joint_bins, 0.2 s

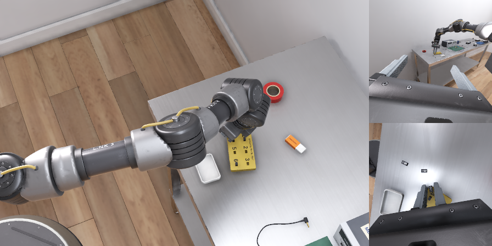R joints 107 60 -139 58 -56 44 -156, 520 -611 31, 12 34 -93, 95 -32 0, 18. L joints 50 54 -33 136 -35 8 -104, 432 105 301, 20 -98 -7, -96 -18 -22, 110. Torso joints 699. Camera -301 -853 1550, 45 21 -87, 38 -93 -3

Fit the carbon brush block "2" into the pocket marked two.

128 123 145 146 102 77 137 41 129 128 128 128 128 128 129 255 128
